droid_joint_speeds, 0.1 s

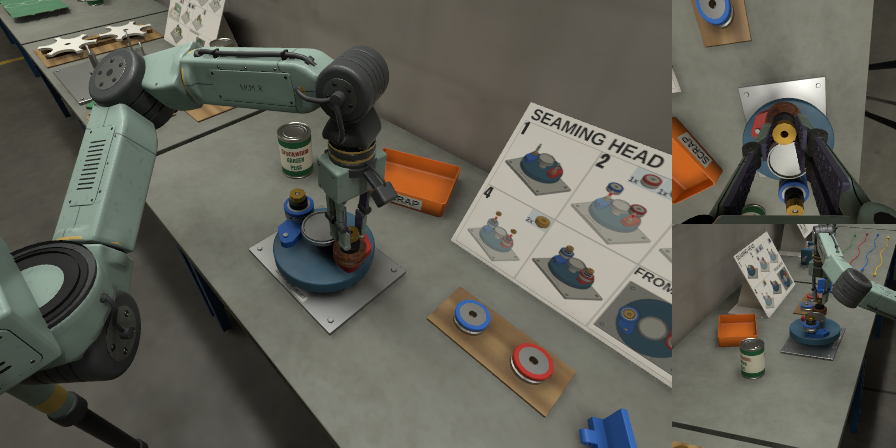R joints -48 115 69 112 -121 -98 -150, 608 -110 155, 0 0 -100, -98 19 0, 28. Torso joints 612. Base. Camera 300 -393 596, 49 50 -72, 70 -71 -2

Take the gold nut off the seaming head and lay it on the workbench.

[-0.03, 0.00, -0.02, 0.04, -0.01, 0.02, -0.14, 0.85, 0.000, 0.000, 0.000, 0.00]
